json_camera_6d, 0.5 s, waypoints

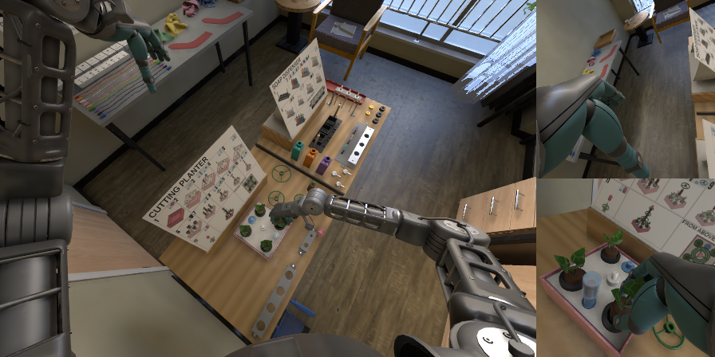R 52 190 776, -3 63 78, -96 -23 15, 25, tips 15 24 124, 24 64 126, 6 65 126, -11 43 56. L -270 -265 440, 0 41 91, -1 91 -41, 96, tips 15 12 123, 21 -106 124, 4 -106 125, -13 -107 122. Base. Head -10 66. Camera 894, 0 -41 -91
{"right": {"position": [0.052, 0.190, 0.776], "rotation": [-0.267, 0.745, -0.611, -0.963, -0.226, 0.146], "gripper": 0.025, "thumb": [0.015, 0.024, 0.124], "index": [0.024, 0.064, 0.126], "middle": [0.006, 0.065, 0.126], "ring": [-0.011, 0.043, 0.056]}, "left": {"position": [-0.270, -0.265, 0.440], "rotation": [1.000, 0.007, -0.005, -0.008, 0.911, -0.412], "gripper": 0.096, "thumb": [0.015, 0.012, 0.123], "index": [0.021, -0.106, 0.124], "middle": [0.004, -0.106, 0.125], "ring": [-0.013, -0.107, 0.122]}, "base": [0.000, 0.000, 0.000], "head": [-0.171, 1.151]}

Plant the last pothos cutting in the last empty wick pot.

{"right": {"position": [0.052, 0.200, 0.799], "rotation": [-0.268, 0.745, -0.611, -0.963, -0.227, 0.146], "gripper": 0.011, "thumb": [0.016, 0.042, 0.119], "index": [0.023, 0.057, 0.123], "middle": [0.006, 0.056, 0.122], "ring": [-0.011, 0.043, 0.056]}, "left": {"position": [-0.271, -0.265, 0.440], "rotation": [1.000, 0.002, 0.000, -0.002, 0.911, -0.412], "gripper": 0.096, "thumb": [0.015, 0.012, 0.123], "index": [0.021, -0.106, 0.124], "middle": [0.004, -0.106, 0.125], "ring": [-0.013, -0.107, 0.122]}, "base": [0.000, 0.000, 0.000], "head": [-0.168, 1.150]}
